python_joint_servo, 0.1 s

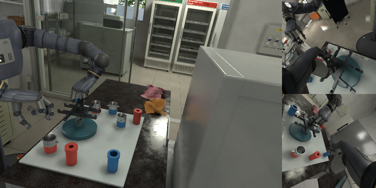R joints 33 64 -19 115 84 -61 -26, 527 -270 226, 33 6 -94, 53 81 24, 47, tips 15 16 124, 23 77 125, 6 77 125, -10 40 66, -21 40 59. L joints 83 20 -82 74 116 -77 -66, 530 -4 171, 0 -1 -100, 44 90 -1, 23, tips 23 -27 124, 25 -66 126, 6 -63 125, -10 -43 56, -22 -41 51. Torso joints 685. Camera 935 -724 599, -16 90 -40, 97 23 13
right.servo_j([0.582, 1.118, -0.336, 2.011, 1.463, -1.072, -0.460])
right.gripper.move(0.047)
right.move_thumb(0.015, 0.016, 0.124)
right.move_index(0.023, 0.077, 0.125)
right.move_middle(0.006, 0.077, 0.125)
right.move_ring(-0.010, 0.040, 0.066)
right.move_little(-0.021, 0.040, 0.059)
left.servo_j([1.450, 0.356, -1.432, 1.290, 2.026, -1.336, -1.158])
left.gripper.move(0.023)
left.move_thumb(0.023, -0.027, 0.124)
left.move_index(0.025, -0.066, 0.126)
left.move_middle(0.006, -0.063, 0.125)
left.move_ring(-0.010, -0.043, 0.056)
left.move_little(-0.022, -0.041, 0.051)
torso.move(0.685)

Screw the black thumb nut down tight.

right.servo_j([0.584, 1.115, -0.339, 2.011, 1.472, -1.079, -0.470])
right.gripper.move(0.053)
right.move_thumb(0.015, 0.011, 0.124)
right.move_index(0.024, 0.082, 0.125)
right.move_middle(0.006, 0.083, 0.125)
right.move_ring(-0.010, 0.040, 0.065)
right.move_little(-0.022, 0.040, 0.059)
left.servo_j([1.453, 0.361, -1.436, 1.305, 2.025, -1.344, -1.157])
left.gripper.move(0.008)
left.move_thumb(0.020, -0.054, 0.114)
left.move_index(0.022, -0.050, 0.121)
left.move_middle(0.006, -0.052, 0.120)
left.move_little(-0.021, -0.041, 0.052)
